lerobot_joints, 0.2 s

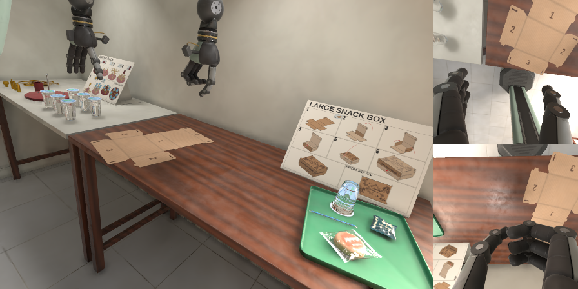R joints 120 33 -124 97 -71 23 61, 562 -215 274, 0 0 -100, 0 100 0, 0, tips 0 0 145, 23 11 108, 0 12 108, -23 11 108. L joints 125 43 -121 125 -71 17 -102, 439 211 270, 0 0 -100, 0 -100 0, 126, tips 0 76 145, 23 -74 147, 0 -74 147, -23 -74 147. Torso joints 802. Base. Camera -39 -628 400, 81 45 -38, 53 -84 13
{"right_j1.pos": 119.9, "right_j2.pos": 32.8, "right_j3.pos": -123.6, "right_j4.pos": 96.9, "right_j5.pos": -70.8, "right_j6.pos": 22.6, "right_j7.pos": 60.7, "right_grip.pos": 0, "right_thumb_x.pos": 0.0, "right_thumb_y.pos": 0.0, "right_thumb_z.pos": 145.3, "right_index_x.pos": 23.0, "right_index_y.pos": 11.0, "right_index_z.pos": 108.4, "right_middle_x.pos": 0.0, "right_middle_y.pos": 11.5, "right_middle_z.pos": 108.1, "right_ring_x.pos": -23.0, "right_ring_y.pos": 11.0, "right_ring_z.pos": 108.4, "left_j1.pos": 124.7, "left_j2.pos": 43.0, "left_j3.pos": -120.6, "left_j4.pos": 125.4, "left_j5.pos": -71.1, "left_j6.pos": 16.8, "left_j7.pos": -101.5, "left_grip.pos": 100, "left_thumb_x.pos": 0.0, "left_thumb_y.pos": 75.7, "left_thumb_z.pos": 144.9, "left_index_x.pos": 23.0, "left_index_y.pos": -74.0, "left_index_z.pos": 146.6, "left_middle_x.pos": 0.0, "left_middle_y.pos": -74.0, "left_middle_z.pos": 146.6, "left_ring_x.pos": -23.0, "left_ring_y.pos": -74.0, "left_ring_z.pos": 146.6, "t1.pos": 801.7, "forward.pos": 0.0, "left.pos": 0.0, "turn_left.pos": 0.0}

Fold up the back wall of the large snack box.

{"right_j1.pos": 120.2, "right_j2.pos": 33.4, "right_j3.pos": -123.6, "right_j4.pos": 97.5, "right_j5.pos": -70.7, "right_j6.pos": 22.4, "right_j7.pos": 60.6, "right_grip.pos": 0, "right_thumb_x.pos": 0.0, "right_thumb_y.pos": -0.4, "right_thumb_z.pos": 145.0, "right_index_x.pos": 23.0, "right_index_y.pos": 11.0, "right_index_z.pos": 108.7, "right_middle_x.pos": 0.0, "right_middle_y.pos": 11.7, "right_middle_z.pos": 108.3, "right_ring_x.pos": -23.0, "right_ring_y.pos": 11.0, "right_ring_z.pos": 108.7, "left_j1.pos": 124.8, "left_j2.pos": 42.7, "left_j3.pos": -120.3, "left_j4.pos": 125.8, "left_j5.pos": -71.1, "left_j6.pos": 16.8, "left_j7.pos": -100.8, "left_grip.pos": 100, "left_thumb_x.pos": 0.0, "left_thumb_y.pos": 75.7, "left_thumb_z.pos": 144.9, "left_index_x.pos": 23.0, "left_index_y.pos": -74.0, "left_index_z.pos": 146.6, "left_middle_x.pos": 0.0, "left_middle_y.pos": -74.0, "left_middle_z.pos": 146.6, "left_ring_x.pos": -23.0, "left_ring_y.pos": -74.0, "left_ring_z.pos": 146.6, "t1.pos": 801.7, "forward.pos": 15.9, "left.pos": 23.8, "turn_left.pos": -2.4}
